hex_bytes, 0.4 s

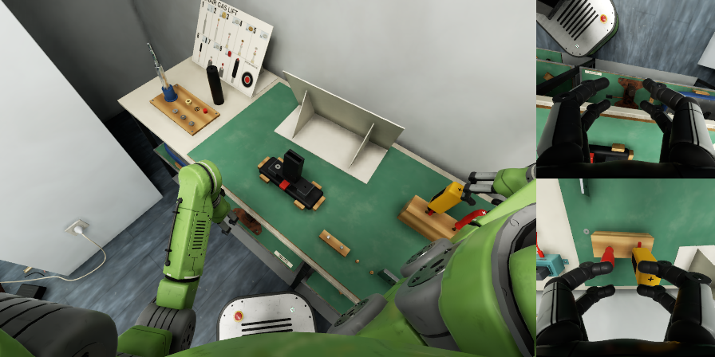R 519 560 255, 0 99 12, -80 -7 59, 30, tips 18 -23 130, 18 23 130, -18 23 130, -18 -23 131. L -151 733 276, 0 100 0, -84 0 53, 46, tips 18 31 147, 18 -31 147, -18 -31 147, -18 31 146. Base. Camera 814, 0 86 50, 100 0 0

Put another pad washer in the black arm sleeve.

96340293F81B894114C3D8008008008008008008008008008008008007FB7FF801800800800A2E800800800800800800800800800800800800800800800
